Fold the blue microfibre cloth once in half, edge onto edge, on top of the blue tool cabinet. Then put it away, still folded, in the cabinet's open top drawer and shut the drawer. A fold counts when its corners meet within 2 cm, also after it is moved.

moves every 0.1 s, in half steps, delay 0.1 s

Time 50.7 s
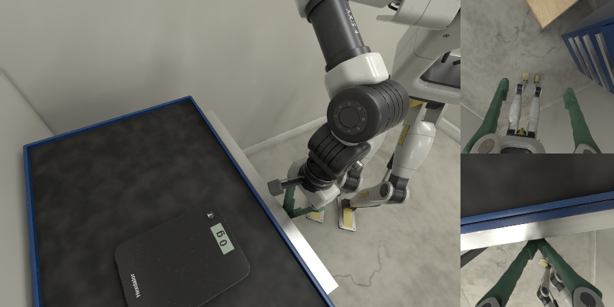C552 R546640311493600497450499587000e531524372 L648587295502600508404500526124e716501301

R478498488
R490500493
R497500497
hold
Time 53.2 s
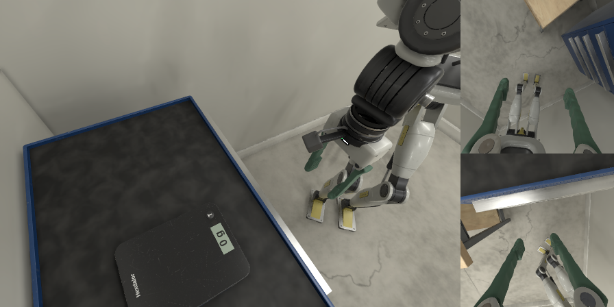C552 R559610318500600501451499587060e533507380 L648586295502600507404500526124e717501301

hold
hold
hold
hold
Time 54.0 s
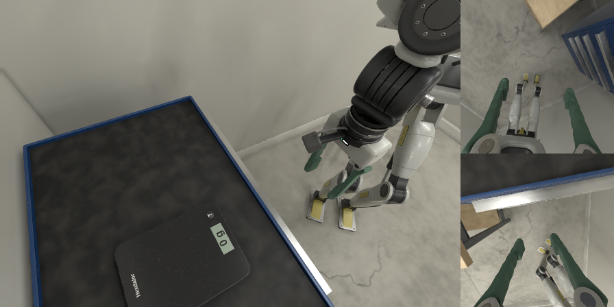C552 R559610318500600501451499587060e533507380 L648587294502600508404500526124e717501301

done
